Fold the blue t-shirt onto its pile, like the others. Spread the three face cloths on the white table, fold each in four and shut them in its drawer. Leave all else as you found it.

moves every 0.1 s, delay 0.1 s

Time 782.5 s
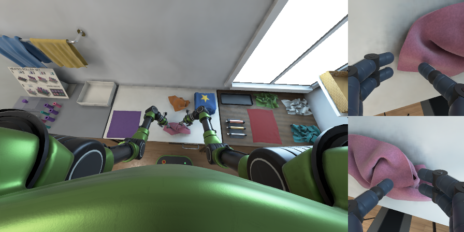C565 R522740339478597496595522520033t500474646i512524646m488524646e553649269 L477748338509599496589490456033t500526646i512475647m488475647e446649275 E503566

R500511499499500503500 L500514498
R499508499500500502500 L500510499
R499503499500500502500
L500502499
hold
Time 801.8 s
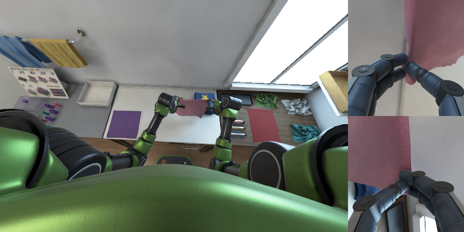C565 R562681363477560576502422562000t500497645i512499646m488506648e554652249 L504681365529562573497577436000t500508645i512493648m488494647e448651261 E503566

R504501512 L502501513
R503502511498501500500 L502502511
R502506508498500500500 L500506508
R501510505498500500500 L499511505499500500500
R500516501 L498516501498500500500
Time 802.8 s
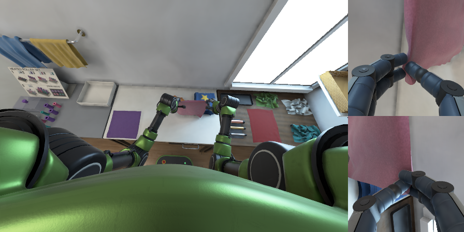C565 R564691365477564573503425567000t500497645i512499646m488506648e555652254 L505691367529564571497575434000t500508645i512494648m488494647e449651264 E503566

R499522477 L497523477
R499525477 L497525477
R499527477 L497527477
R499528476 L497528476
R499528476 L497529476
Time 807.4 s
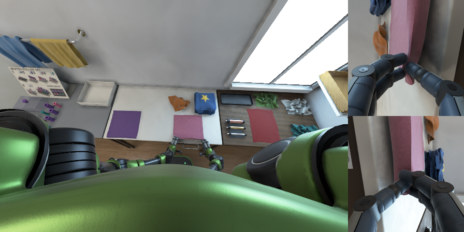C565 R561750305478536591502407537000t500498645i512499646m488506648e529647231 L503750311530536588498593463000t500507645i512493648m488493647e430651248 E503566

Rt500521487i500485491m500481490 Lt500478487i500519489m500519490
Rt500505495i500500497m500494495 Lt500492494i500506494m500506495
Rt500487499i500512500m500509498 Lt500508499i500491498m500491498
Rt500485500i500517500m500513499 Lt500515501i500487499m500486499
Rt500479502m500515500 Lt500516502i500486500m500485500
Rt500487501i500513501m500510500 Lt500510501i500491501m500491501
Rt500495501m500504501 L499500500t500503500i500497500m500497500
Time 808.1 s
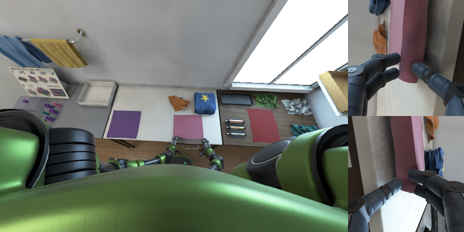C565 R562750306478536591502407537015t500483645i512513646m488518646e529647231 L502750311530536588498593463020t500519645i512482646m488482646e430651248 E503566

hold
Rt500501500m500499500
hold
hold
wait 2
R504500497499499500500 L499500495
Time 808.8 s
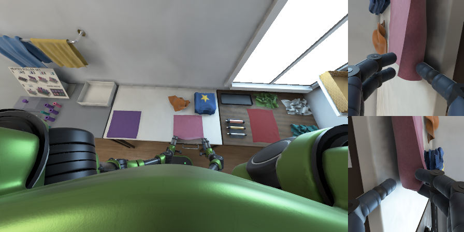C565 R562750306478536591502407537026t500478645i512521646m488521647e529647231 L502750311530536588498593463026t500523645i512479646m488479646e430651248 E503566

R508499494498498501500 L497499491
R514498490498497501500 L495499484
R518497488497496502500 L494498480
R520496488496496502500 L493496479t500496499i500502500m500502500
R519495489495495503500 L492495482t500501500i500499500m500499500
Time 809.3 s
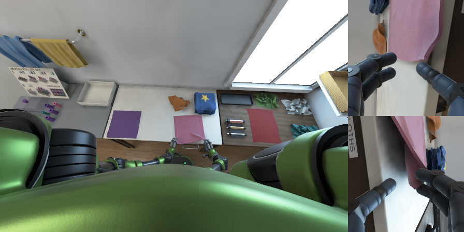C565 R567750302474538589502408540026t500478645i512521646m488521647e529648236 L500749305530536588498593463026t500523645i512479646m488479646e427650249 E503566

R515493493494496502500 L492494489497500500500t500497500i500502500m500501500
R510491497493497502500 L493491495494500501500t500501501i500499501m500500501
R508487500492498501500 L493487499492500501500
R506484502491498501500 L494484500491500500500i500499500
R505480504490499501500 L494480501491500500500
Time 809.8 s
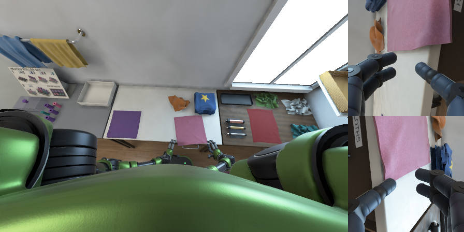C565 R573746300468547583502413550026t500478645i512521646m488521647e530648238 L497746301529543585498590456025t500522646i512479647m488479647e419649248 E503566

R504477506490499501500 L494477501491500500500
R503475508491499501500 L494475501492500500500
R503475510492499501500 L496475502492500500500
R502480509494499501500 L498479502494500500500
R501485508496499501500 L498485501496500500500
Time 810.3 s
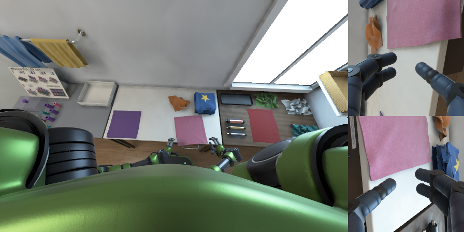C565 R574735303466558574502422562026t500478645i512521646m488521647e530648233 L494735302529555579498583444025t500522646i512479647m488479647e411645240 E503566

R500491504 L499491500498500500500
hold
hold
R500500500 L500500500
hold
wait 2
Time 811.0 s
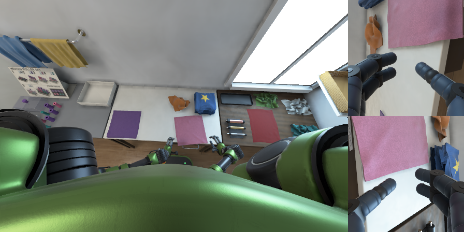C565 R574733304466560573502423564026t500478645i512521646m488521647e530648232 L494732302529557577498581441025t500522646i512479647m488479647e410644237 E503566

R500500500 L500500500
R501500501 L500500501
hold
R500500500
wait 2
R500500501 L501500505
R499500502 L503501512499500501500
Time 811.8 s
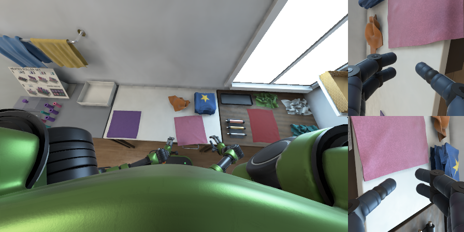C565 R574733305466560573502423564026t500478645i512521646m488521647e531648232 L494733302529557577498581441025t500522646i512479647m488479647e410644237 E503566

R498499503 L505501522497499501500
R497499503499501500500 L507502530496499501500
R496499505 L508503538495499501500
R495499506 L509505544495499501500
R495499507499501499500 L510506547494499501500
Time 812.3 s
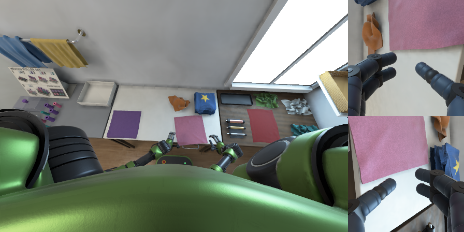C565 R573733307466560572503424565026t500478645i512521646m488521647e531648231 L496734315528561574497578437025t500522646i512479647m488479647e420647235 E503566

R494499508 L510507547494498501500
R493498509499501499500 L509508546494498502500
R492498510499501499500 L508509544494499502500
R491498510499501499500 L507509543494499502500
R491498510499501499500 L507509541494499501500
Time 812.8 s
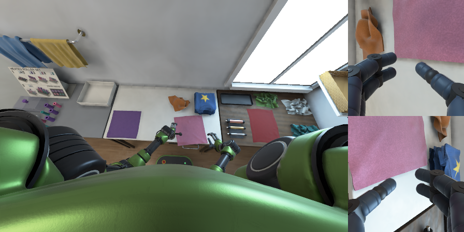C565 R570732311468562572503425566026t500478645i512521646m488521647e533647227 L500738336525568569497572430025t500522646i512479647m488479647e438651246 E503566

R491498510499501499500 L507510541495498501500
R492498510499501499500 L506512540496499501500
R492498510499501499500 L506513539
R492498510499501499500 L505515537
R491498510499501499500 L504516529
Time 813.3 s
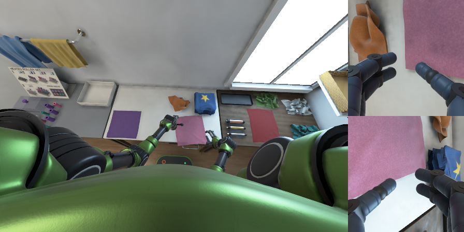C565 R566731315471564571503427568026t500478645i512521646m488521647e536647224 L503744354524573565497567426025t500522646i512479647m488479647e450651264 E503566

R491498510499501499500 L502516519
R491498510499501499500 L501514509
R491498510499501499500 L500512504
R491497510499502499500 L500509501
R492497510499502499500 L499507500
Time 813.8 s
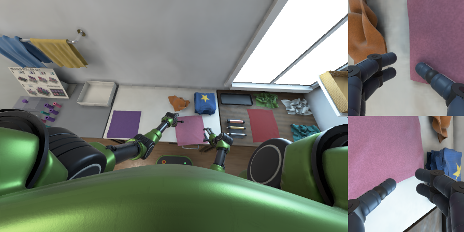C565 R562731320473566570503428569026t500478645i512521646m488521647e540648223 L504751362523573565497567426025t500522646i512479647m488479647e457648277 E503566

R492498510499501499500 L499504501
R492498510499501499500 L499502503
R491498510498501499500 L498501506t500503500
R491498510 L498501509t500504501
R491498511499501499500 L498501510
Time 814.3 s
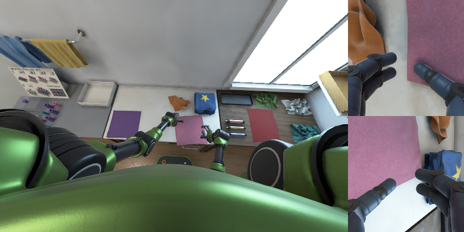C565 R559730325476569569503430571026t500478645i512521646m488521647e544648224 L504752364523573565497567426023t500519645i512479647m488479647e459646281 E503566

R491498511499501499500 L498500510t500505501
R492498511499501499500 L497500510
R492498510499501499500 L497500510t500506502
R491498509499501499500 L498501509
R491498510499501499500 L498500507t500506502
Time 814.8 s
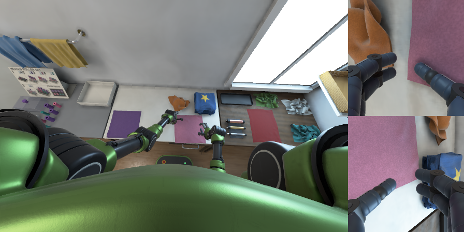C565 R555730331478570568503431572026t500478645i512521646m488521647e548649226 L503752368524573565497567426024t500520645i512479647m488479647e460644286 E503566

R492498510498501499500 L498496503
R493498509 L497490502t500506502
R493498507499501499500 L497483501
R494498506 L496477500
R495498505500501499500 L496473500t500498499
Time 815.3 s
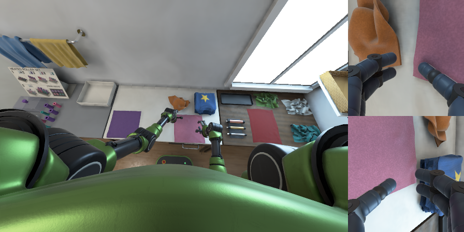C565 R552729334481572567503433574026t500478645i512521646m488521647e550650229 L503748370523573564497567426029t500526647i512479647m488479647e459645285 E503566

R496498504 L496473499t500496499
R496499503 L497477500
R497500502499500500500 L497482500
L498489501
L499495500
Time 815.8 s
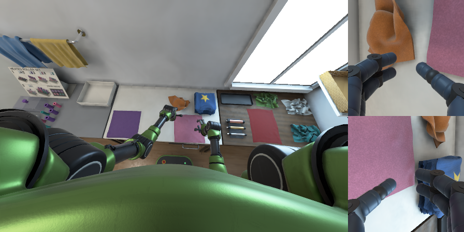C565 R551729337482573566503433574026t500478645i512521646m488521647e552650231 L501738370524573565497567426026t500522646i512479647m488479647e455648278 E503566

R500499499
hold
hold
hold
hold
R499499499
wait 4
R499499499
Re500505498 L500499499e499506498
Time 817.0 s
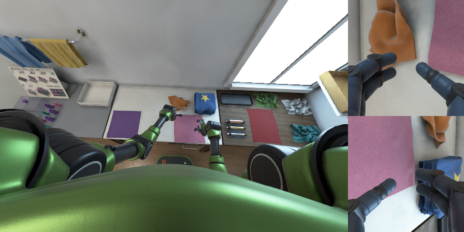C565 R550729337481573566503433574026t500478645i512521646m488521647e552650231 L501737370523573565497567426026t500522646i512479647m488479647e455648277 E503566

Re500509497 Le498511496
R500499499e500512496 Le497515495
R500498499e500513496 Le497516494
Re500516496 L500498500e497518494
Re500518496 Le497521494
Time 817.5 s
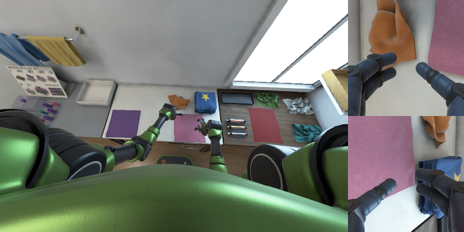C565 R550724336481573566503433574026t500478645i512521646m488521647e552650230 L501732370523573565497567426026t500522646i512479647m488479647e454648275 E503566

Re500520496 Le497523493
Re500522496 L499499499e497524493
Re500523497 Le497525494
Re500524497 Le497525495
Re500524498 Le498525496
